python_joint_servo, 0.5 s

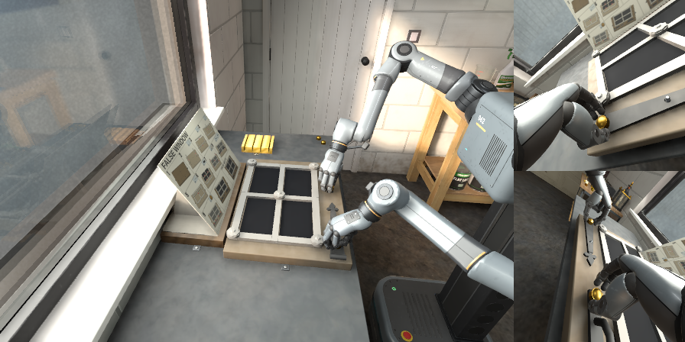R joints 104 58 -122 114 92 -12 9, 552 -62 26, 1 1 -100, 46 89 1, 28, tips 17 24 123, 25 69 124, 6 70 124, -13 40 66. L joints 24 59 -41 124 23 -81 73, 549 221 26, 2 0 -100, -97 -25 -2, 27, tips 17 -25 123, 26 -69 125, 6 -69 124, -13 -41 65. Torso joints 666. Base. Camera 704 861 718, 12 -81 -57, -99 -13 -1
right.servo_j([1.823, 1.021, -2.133, 1.982, 1.609, -0.202, 0.150])
right.gripper.move(0.028)
right.move_thumb(0.017, 0.024, 0.123)
right.move_index(0.025, 0.069, 0.124)
right.move_middle(0.006, 0.070, 0.124)
right.move_ring(-0.013, 0.040, 0.066)
left.servo_j([0.415, 1.035, -0.722, 2.167, 0.401, -1.408, 1.275])
left.gripper.move(0.027)
left.move_thumb(0.017, -0.025, 0.123)
left.move_index(0.026, -0.069, 0.125)
left.move_middle(0.006, -0.069, 0.124)
left.move_ring(-0.013, -0.041, 0.065)
torso.move(0.666)
base.move(0.000, 0.000, 0.000)

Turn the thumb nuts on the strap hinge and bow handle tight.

right.servo_j([1.808, 1.023, -2.083, 1.962, 1.814, -0.241, -0.080])
right.move_thumb(0.017, 0.025, 0.123)
right.move_index(0.025, 0.068, 0.124)
right.move_middle(0.006, 0.069, 0.124)
left.servo_j([0.415, 1.035, -0.720, 2.166, 0.403, -1.406, 1.273])
left.move_thumb(0.017, -0.026, 0.123)
left.move_index(0.025, -0.067, 0.125)
left.move_middle(0.006, -0.068, 0.124)
left.move_ring(-0.013, -0.040, 0.066)
